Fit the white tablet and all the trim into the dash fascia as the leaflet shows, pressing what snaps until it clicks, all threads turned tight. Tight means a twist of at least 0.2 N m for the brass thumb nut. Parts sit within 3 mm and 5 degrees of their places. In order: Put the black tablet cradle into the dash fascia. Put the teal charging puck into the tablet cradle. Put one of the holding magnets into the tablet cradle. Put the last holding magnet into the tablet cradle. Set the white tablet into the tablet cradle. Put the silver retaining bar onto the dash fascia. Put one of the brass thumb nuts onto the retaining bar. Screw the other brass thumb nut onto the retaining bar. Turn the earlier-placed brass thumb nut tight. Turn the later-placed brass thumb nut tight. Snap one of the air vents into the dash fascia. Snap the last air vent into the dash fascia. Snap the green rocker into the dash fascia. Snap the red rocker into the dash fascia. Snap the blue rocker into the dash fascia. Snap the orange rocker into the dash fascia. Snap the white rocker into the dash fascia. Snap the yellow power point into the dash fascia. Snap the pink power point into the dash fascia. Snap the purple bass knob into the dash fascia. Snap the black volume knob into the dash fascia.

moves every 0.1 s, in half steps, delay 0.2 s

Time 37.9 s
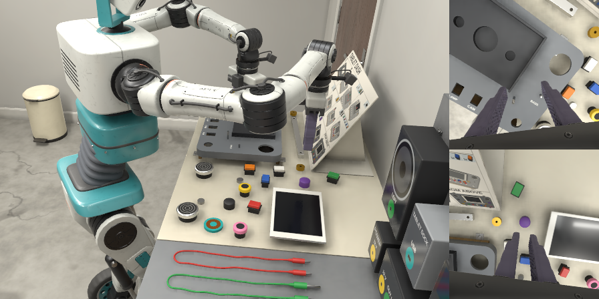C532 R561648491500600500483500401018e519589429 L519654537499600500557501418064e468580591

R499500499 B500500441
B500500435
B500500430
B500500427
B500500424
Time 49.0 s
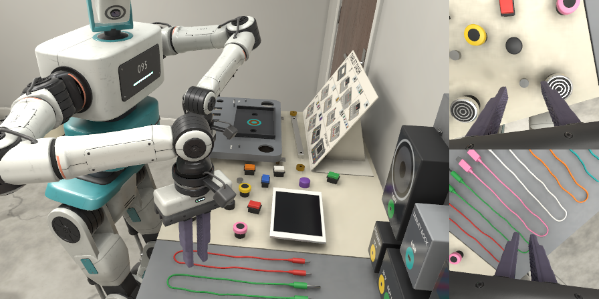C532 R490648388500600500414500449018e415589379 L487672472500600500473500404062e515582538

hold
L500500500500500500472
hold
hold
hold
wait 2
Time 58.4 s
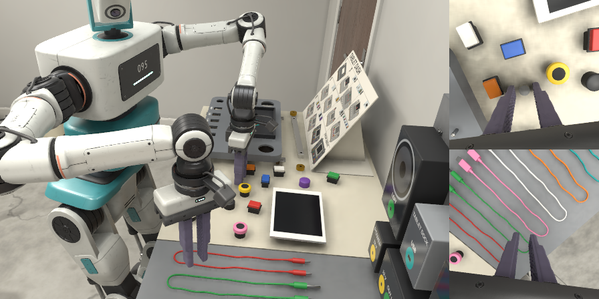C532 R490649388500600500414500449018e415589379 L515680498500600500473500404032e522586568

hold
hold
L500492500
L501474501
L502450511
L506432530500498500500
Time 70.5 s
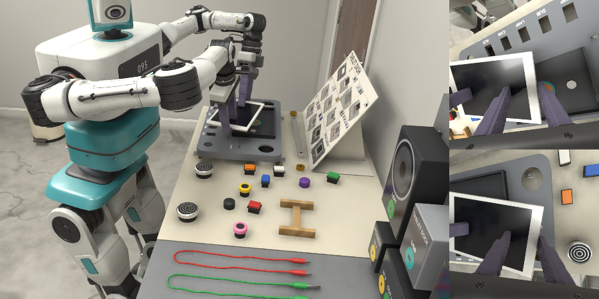C532 R507651531511595529467531411050e479582440 L519650566490595472532530590049e476598640

B500500506
B500500508
B500500509
B500500511
B500500512
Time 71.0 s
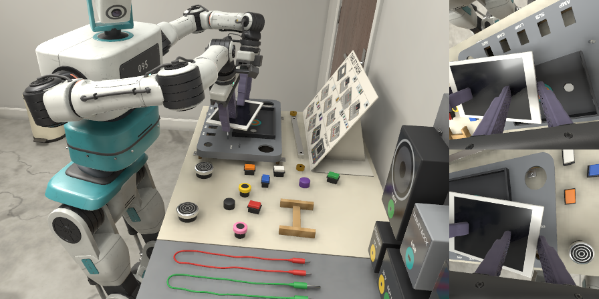C532 R506651533510595529469530410050e481582442 L518650568491595472530530591049e473598642

B500500513
B500500515
B500500516
B500500516
B500500516
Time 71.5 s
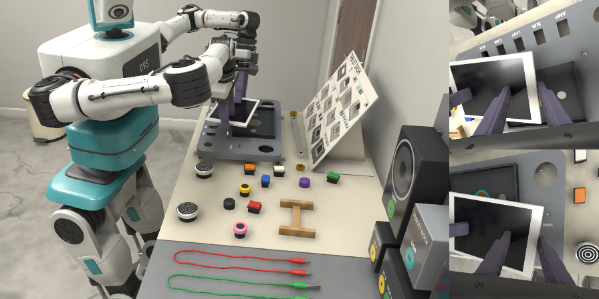C532 R505651538509595529474530408050e485582445 L515650574493595471525530592049e466598645

B500500517
B500500517
B500500517
B500500516
B500500516
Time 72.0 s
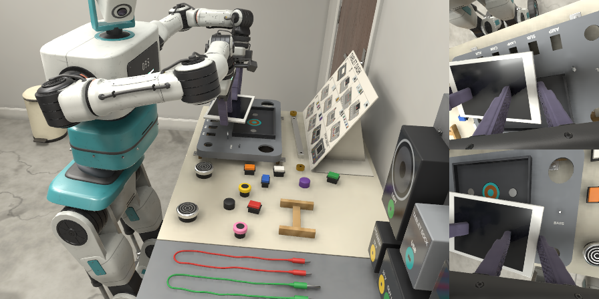C532 R504651544507595530480530407050e489582450 L511650580495595471519530594049e457598648

B500500515
B500500514
B500500513
B500500513
B500500511
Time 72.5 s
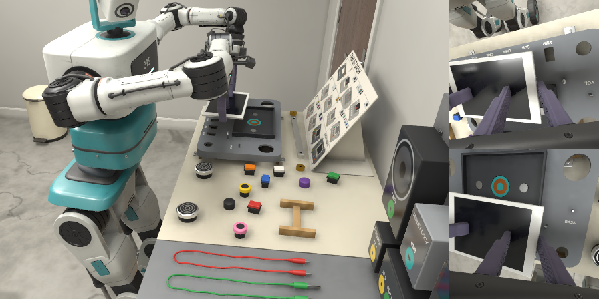C532 R502651549505595530485530406050e493582455 L507650586496595470513530595049e450598651

B500500509
B500500508
B500500506
B500500504
B500500503
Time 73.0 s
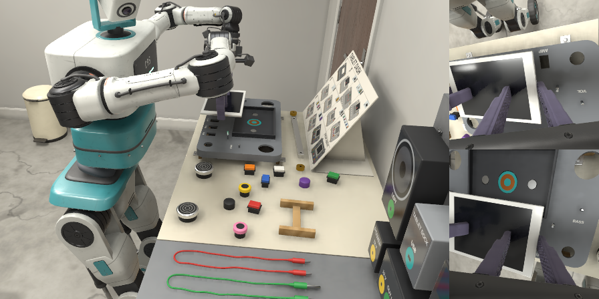C532 R501651553504595530489530405050e495582457 L504650589497595470510530595049e445598652

hold
hold
R497478527 L495480474
R499470525 L495470477
R499500525 L495502477
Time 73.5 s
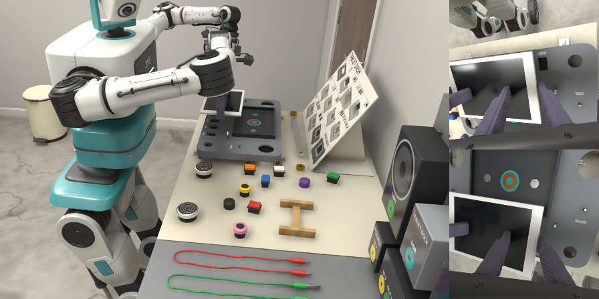C532 R500650553503595530490530405050e495581458 L504650590497595470509530595049e445598652

R498540524 L495542480
R498556524 L497560481
R498552521 L495556483
R496536520 L494538481
R498520518 L495522483
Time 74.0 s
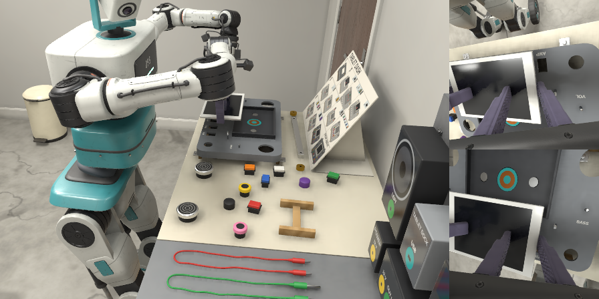C532 R500658553503595531490531406050e496586458 L504657590497595469509531595048e443600652

hold
R499498520 L496502484
hold
hold
R502502517 L499506482
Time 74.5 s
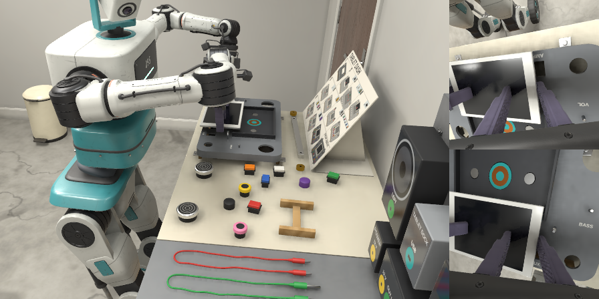C532 R500662553504595531490532406049e497587458 L504662590497595469509531594048e442600652

R505508517 L501516480
R503510519 L499518482
R502506520 L496514484
R499502514 L498508489
R498496510 L497500494
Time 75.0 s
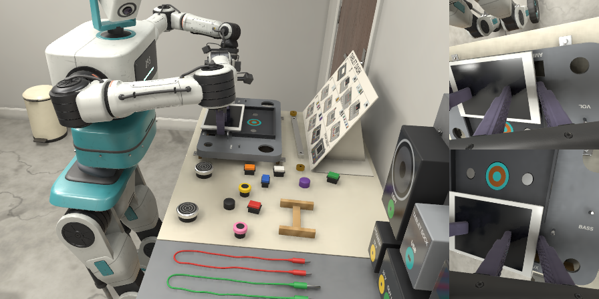C532 R501665553503595531490531405049e497589458 L504665590497595469510531594048e443600652

R498496504 L499498499
R499496499 L500498503
R500498492 L501498507497500500510
R501498489 L501500510
L500500508
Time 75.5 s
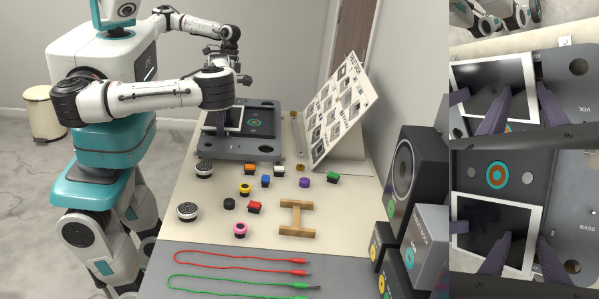C532 R500665553504594534490534407047e497590455 L504666591497594466510534593046e441601652

L500504508503500500490
hold
hold
hold
R500500500
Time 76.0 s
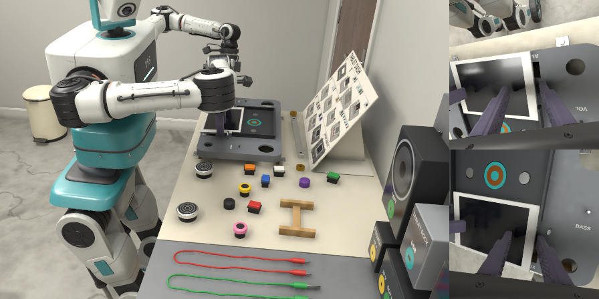C532 R500665551504594534490535407046e497589454 L504665592497594466510534593056e441601652

hold
hold
hold
hold
R500480497 L495482494501500501500
R501458486499500501500 L486466488505500506500
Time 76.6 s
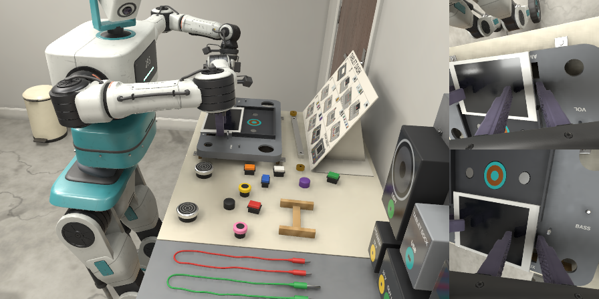C532 R500665551504594534490535407046e497589454 L504666592497594466510534594046e441601652

R502446455493498501500 L469468475515502513500
R505444422490498501500 L454478461522504518500
R508458393487500501500 L445488455525504521500
R508476376483500502500 L443496455526504522500
R507484369481500503500 L442504458524504524500
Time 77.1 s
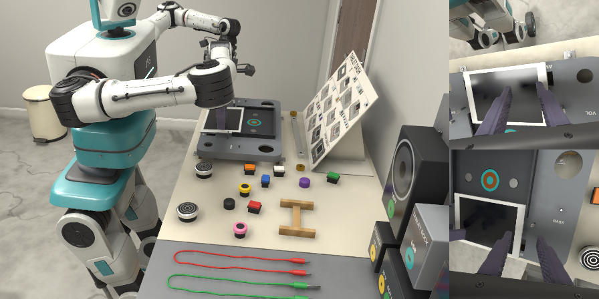C532 R501652535503596528490528405046e494582442 L495659584485597481508520598046e452594650

R507484366481500503500 L447512459523502522500
R507486366481500503500 L453524464519502518500
R507486366481500503500 L467534473515502513500
R507486369481500503500e454486429 L481532485
R507488372481500503500 L493524495501500501500
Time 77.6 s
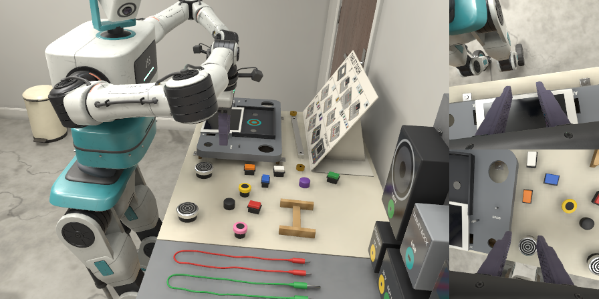C532 R503648499501599512490512401046e484578417 L481664574467594502509501600046e473585640

R505494393484500501500
R504504418487500501500
R504512451 L501500499
R502516479496500501500
R502512493
